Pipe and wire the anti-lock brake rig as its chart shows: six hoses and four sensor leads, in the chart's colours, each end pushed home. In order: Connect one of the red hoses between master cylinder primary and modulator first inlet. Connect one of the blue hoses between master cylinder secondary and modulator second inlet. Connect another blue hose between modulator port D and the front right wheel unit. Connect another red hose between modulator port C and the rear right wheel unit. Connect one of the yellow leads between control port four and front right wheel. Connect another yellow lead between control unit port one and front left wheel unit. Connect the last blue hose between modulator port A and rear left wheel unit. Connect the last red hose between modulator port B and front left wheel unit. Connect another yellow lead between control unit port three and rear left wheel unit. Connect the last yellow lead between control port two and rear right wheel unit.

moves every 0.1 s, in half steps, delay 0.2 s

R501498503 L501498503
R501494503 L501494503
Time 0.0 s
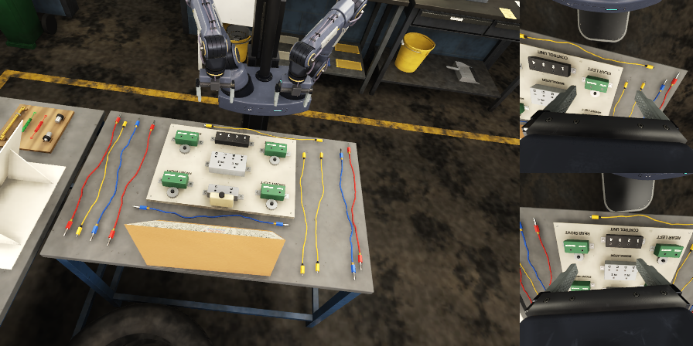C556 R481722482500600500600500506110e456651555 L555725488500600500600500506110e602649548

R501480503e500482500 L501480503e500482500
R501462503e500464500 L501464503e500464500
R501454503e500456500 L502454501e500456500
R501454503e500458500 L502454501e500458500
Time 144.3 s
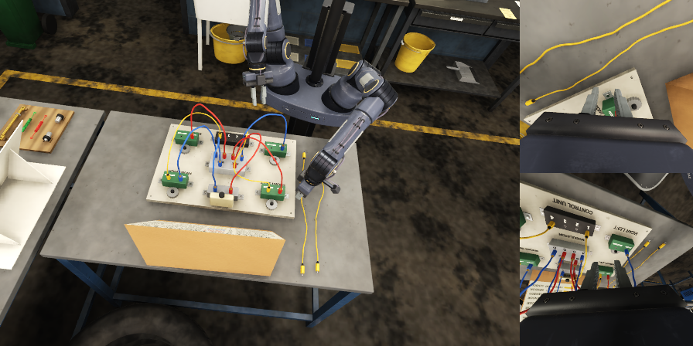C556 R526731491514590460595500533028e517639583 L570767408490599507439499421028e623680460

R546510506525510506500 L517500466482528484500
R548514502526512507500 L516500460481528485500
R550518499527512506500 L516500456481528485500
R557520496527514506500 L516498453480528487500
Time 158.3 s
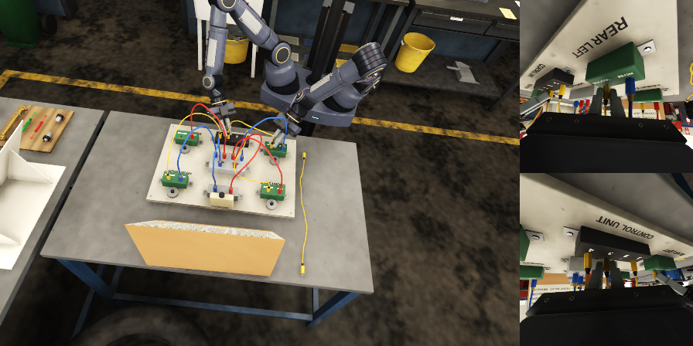C556 R495769479533569436589500546012e483659551 L542767468448569450570500428012e610660479

hold
hold
hold
R502508501 L503510499
R502502501504500500516 L503502499503500495516
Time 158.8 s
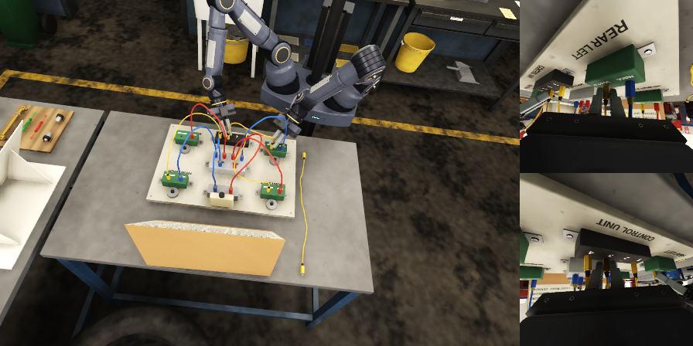C556 R495770479533569435589501546012e481660551 L542768468448569449570500428012e609661477

R502500501 L503500499502500497500
hold
hold
L503500502
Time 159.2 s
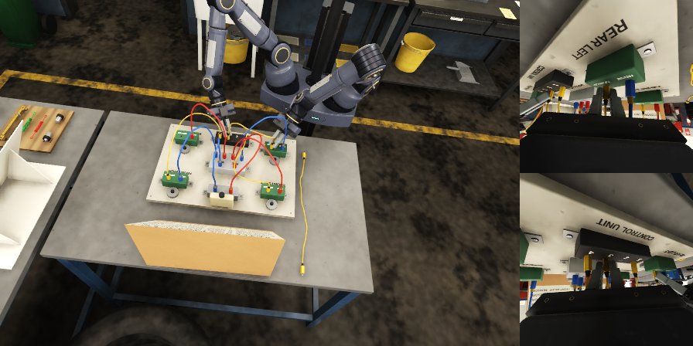C556 R495770479533570436589500546020e482659551 L542768468449570450570500428017e610661478

hold
R501496503 L505496503
R500488507 L510486514
R500476514502500501500 L518472528
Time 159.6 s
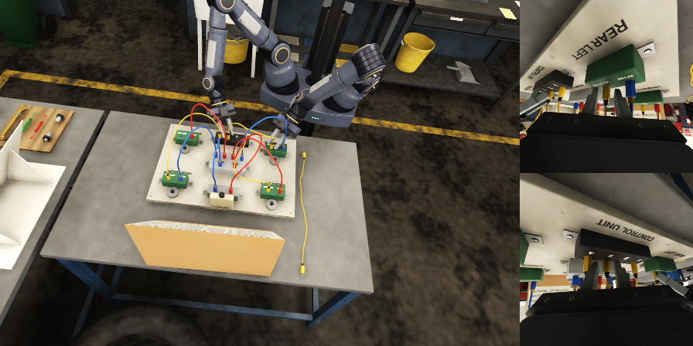C556 R495770479533570437589500546028e482659551 L542768468449570450570500428028e610660478

R502466523 L525456542e520456539
R508458529503500502500 L532446551501502498500e532444554
R522452533507502504500 L541436555505504496500
R538446534510502506500 L551430549506508494500
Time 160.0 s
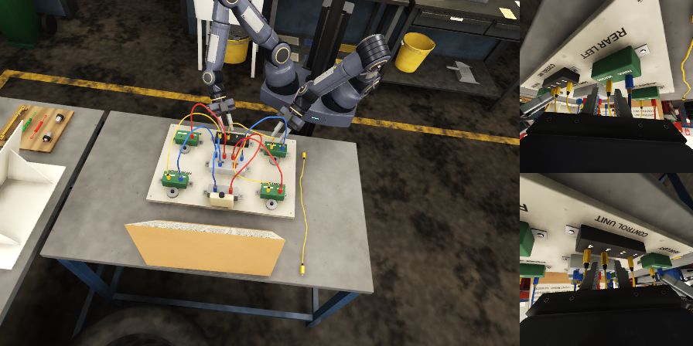C556 R494765482532571437589500546028e486655554 L546761474449570451570500428028e613655483

R549452531515500507500 L553442529508512491500
R555460526516500508500 L549456512510514488500
R546472517515502507500 L537472498509512489500
R539480513513502506500 L528480489508510491500
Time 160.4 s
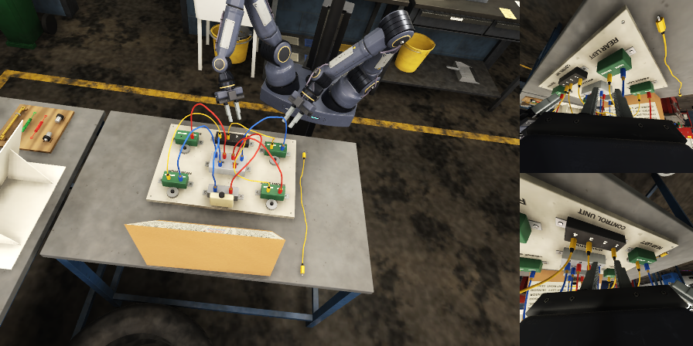C556 R504753490528579445589500545028e503642563 L558747483451577459563500423028e635640501

R533486512510500504500 L525488487505510492500
R530488509508500503500 L520492487504510493500
R529490507508500503500 L519494486504508493500
R529490507508500505500 L517494485504508493500
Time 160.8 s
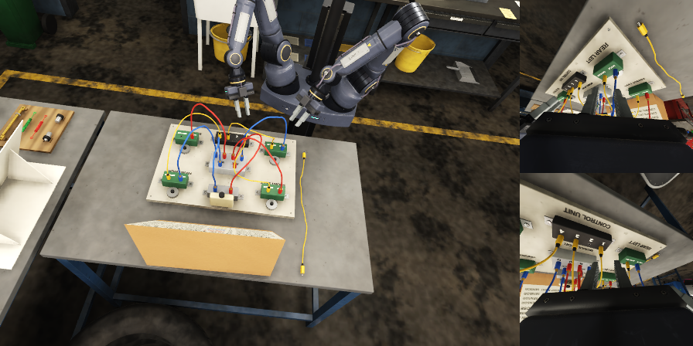C556 R512750492524584451590500544028e510639568 L563744480452581467557500418028e644638506

R529492507508500505500 L519494486505510492500
R529490507508502503500 L519494481504510490500
R533490507510502504500 L522498476505510489500
R538490508511500505500 L524498473505512489500
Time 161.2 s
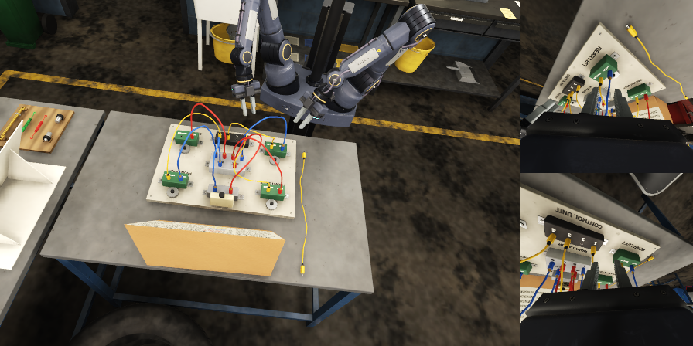C556 R517748493521587456590500544028e512639570 L566742477455585472552500415028e648639505

R541490507511500505500 L527498470508514488500
R544490509513502506500 L527500465507516485500
R548490510516502505500 L530502457508518484500
R554490508517502506500 L533502452507520481500
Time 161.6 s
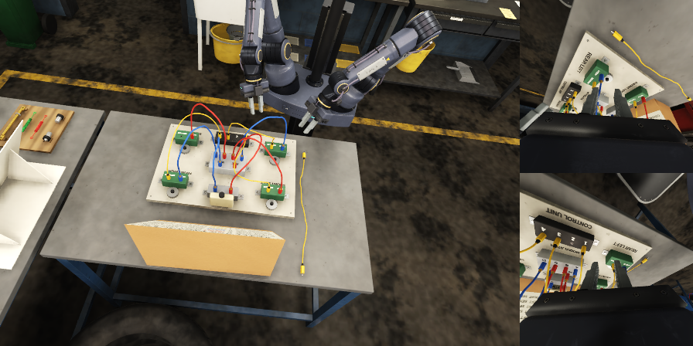C556 R526746495517592464590500543028e513638573 L572742469462590481543500410028e654642500

R558490509518502509500 L537504443507524478500
R563488509520504510500 L539508435506526475500
R564490508521504508500 L541510429506526475500
R564490508521504508500 L539510428504526474500
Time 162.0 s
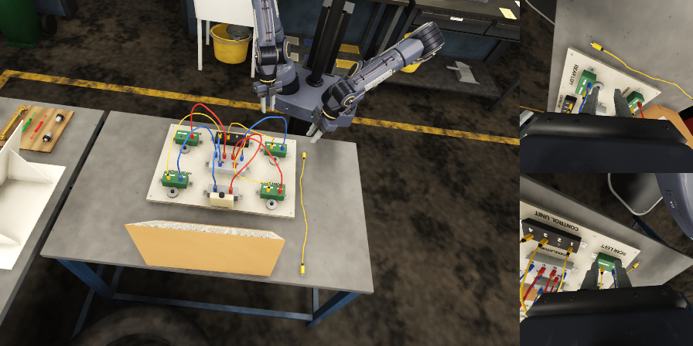C556 R539744496510597477591500542028e513638568 L580743456474596493527500404028e656647491

R561492508521502508500 L538510429503526473500
R560492510521502508500 L538508429501526472500
R556494509521502508500 L534510432500526474500
R554494508521502508500 L535510430500526474500
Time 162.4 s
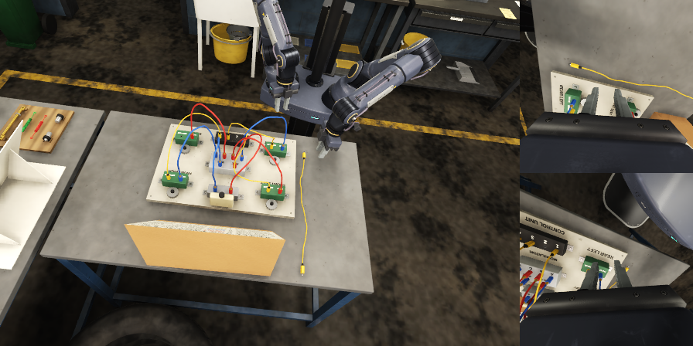C556 R550742497504599490591500540028e513638558 L587745442490600499509500400028e654653482

R551496506520504506500 L533510433497526475500
R551496506520504506500 L532510435495526475500
R546494506519502507500 L528508437495528475500
R542496505519502507500 L528506442495528475500
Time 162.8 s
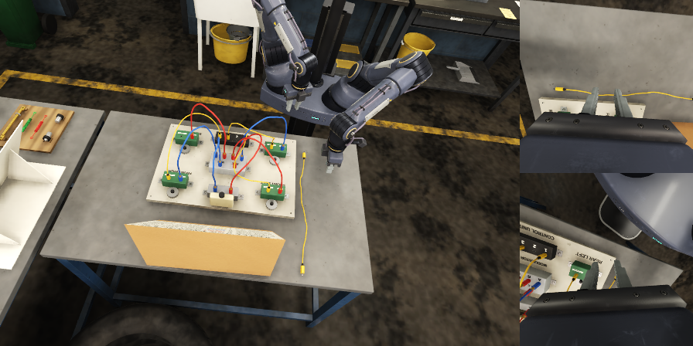C556 R563741499497600508593500538028e519640541 L596748425512599498486500401028e646661472

R535498505517504506500 L523504453494524480500
R527498506516504505500 L519502462492522483500
R518498505511502505500 L514500474494518487500
R511498505510502504500 L508500484496512491500
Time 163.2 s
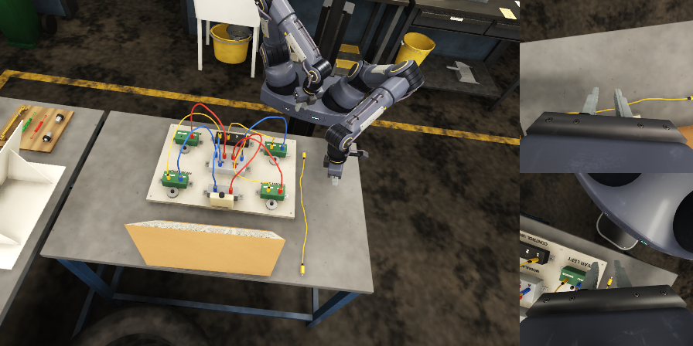C556 R571740499492597521593500536028e525642530 L601750414526596491468500405028e641665468

R505498503 L504500493497506493500
hold
hold
L499498502499500502500
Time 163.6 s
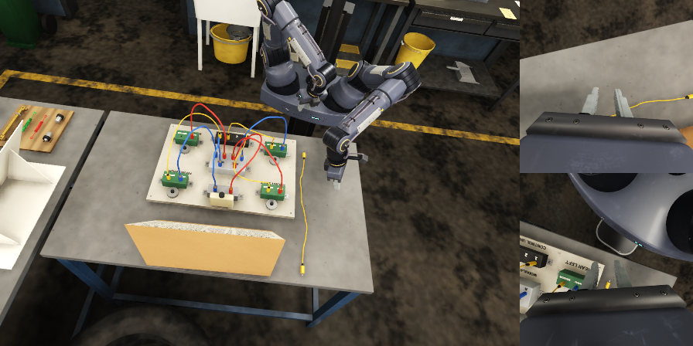C556 R573740500490596526594500535028e527643528 L602750411531594488462500407028e639666467

L499498502
R499500502
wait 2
R499500502
hold
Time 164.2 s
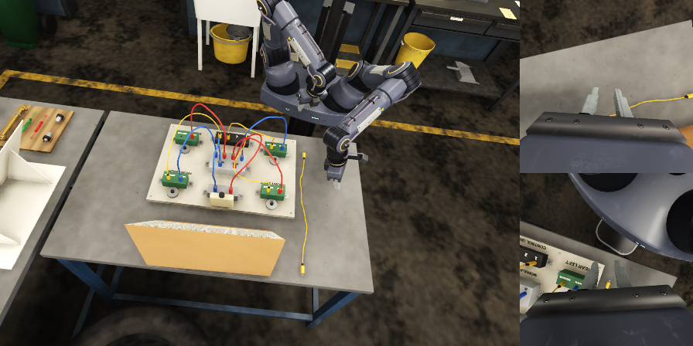C556 R573740499491596525594500535028e527643528 L602750411530595487462500407028e639666467

hold
B501500495
B503500481
B507499463
B509498451
B510498446
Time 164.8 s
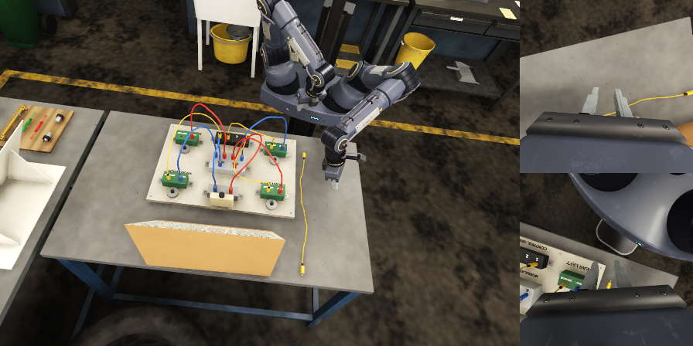C556 R570740500491596526595500531028e524643530 L596750410529595486459499409028e633666463

B509499450
B506499462
B503499481
hold
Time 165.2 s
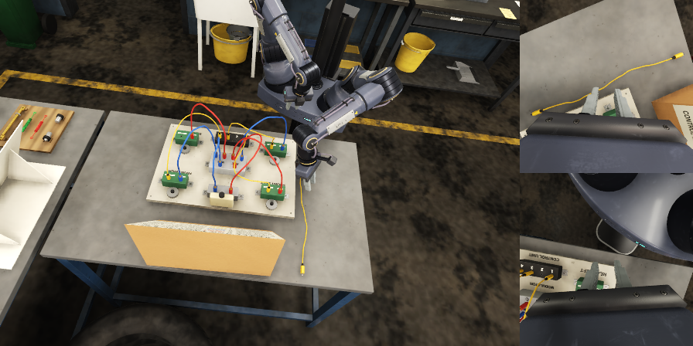C556 R558740500496596527599500516028e518643538 L570750408527595482445500416028e616666455

hold
hold
hold
hold
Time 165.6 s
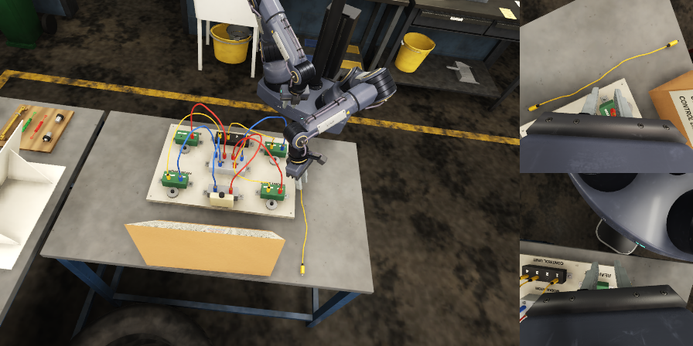C556 R557740501496596527599500515028e518643538 L567750408527595481444500417028e615666455

L501498503
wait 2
R504500498504502500500 L500498493498506496500
R509500494509502501500 L501498484495514492500
R514502492513502501500 L504500474492520490500
R519504493515504502500 L508500469489524488500
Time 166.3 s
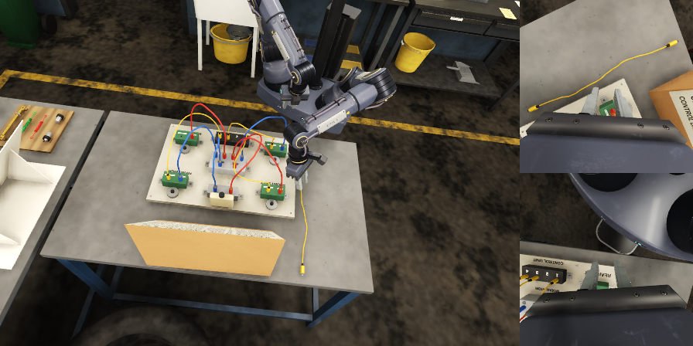C556 R557740500496596528599500514028e518644537 L567750407527594480442500418028e615666455

R523506491518506502500 L509502460487528487500
R522508488518506502500 L508504453487530487500
R522514483518506502500 L507506448488530490500
R523518482518506502500 L506506442487532491500
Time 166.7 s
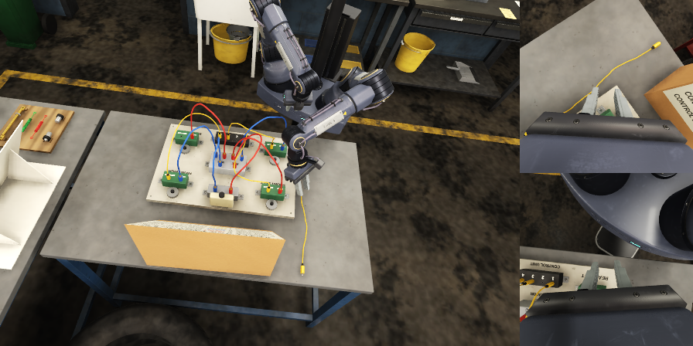C556 R561741498496591541599500510028e522649525 L569750399531589467427500432028e613667454

R526520478518506502500 L505508437485532490500
R528522475516506501500 L504512434485532493500
R527528470516506501500 L506514428487532494500
R529532466514508500500 L505516422487534494500
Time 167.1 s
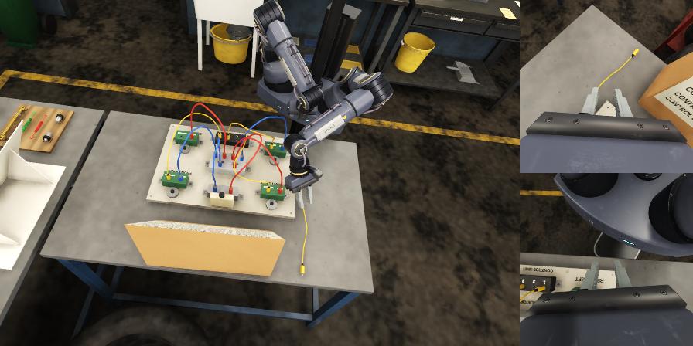C556 R567745493497585553600500506028e527657513 L570753385528583451413500451028e613670452

R528536463514508500500 L502520418486534496500
R529542459514508500500 L501524413487534499500e514546471
R530546457512508500500 L499528409488534500500
R530550457510508499500 L499532409488532500500
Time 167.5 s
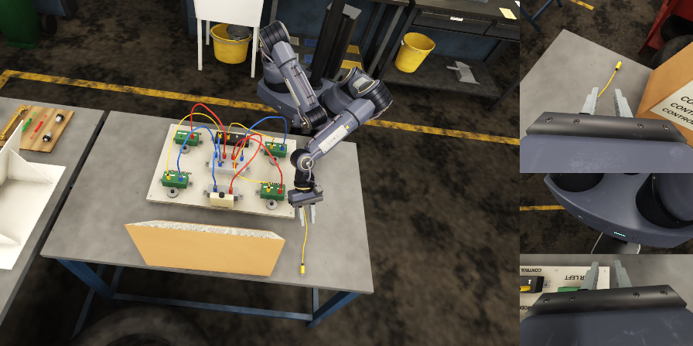C556 R572752485499579562600500501028e532667504 L571756369518577439404500472028e614675449

R526554460508508498500 L499536416491530499500
R521552464507506500500 L499538428493524500500
R516546472504504500500 L498536444494518501500
R512538481503504499500 L499532464496512502500
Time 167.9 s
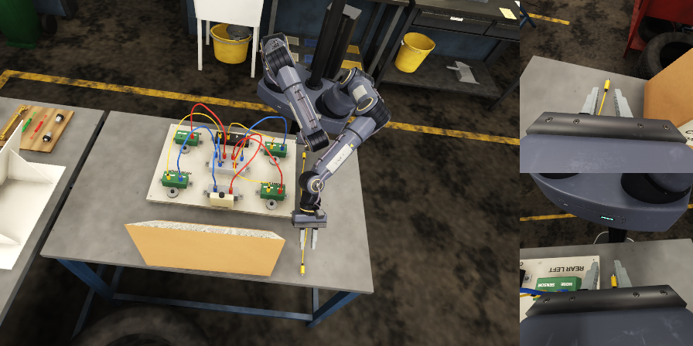C556 R579763475504573569600500495028e539683494 L571764350504573432400501495028e616687443

R505528492 L500526481497508501500
R501522498 L500520493
R500510500 L497510501
hold
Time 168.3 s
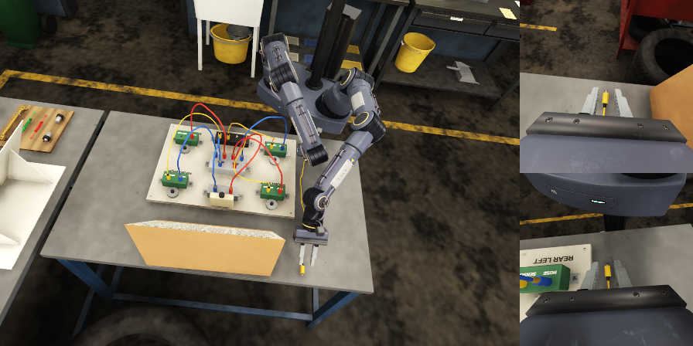C556 R581772470505570571600500492028e544694490 L571772340496571430400500506028e616698439

R501498503
hold
hold
hold
R498498503 L498496503
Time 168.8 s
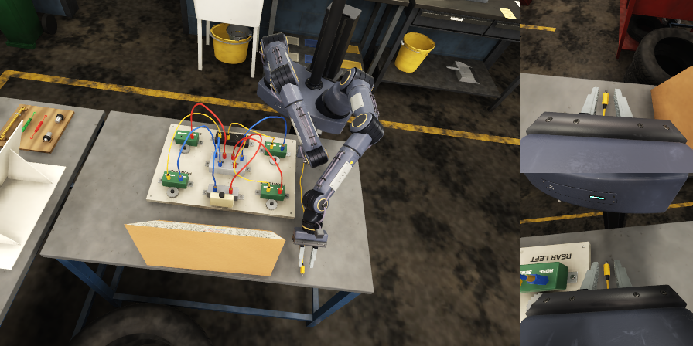C556 R582773470505571571600500492028e544695490 L571773340496571430400500506028e616700439

L497496505
hold
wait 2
R498518506 L500516504
R497536508 L500534504
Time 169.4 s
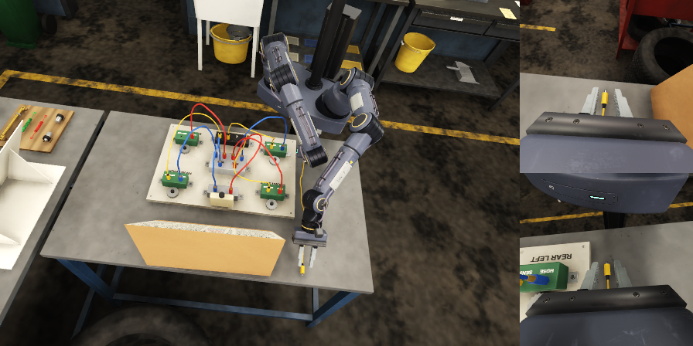C556 R581773470506571571600500492028e544695490 L570773340496571430400500506028e616699439

R496540507 L501540506
R497534505 L501532506499500502500
R500526504 L500524504
R500518504 L501516503
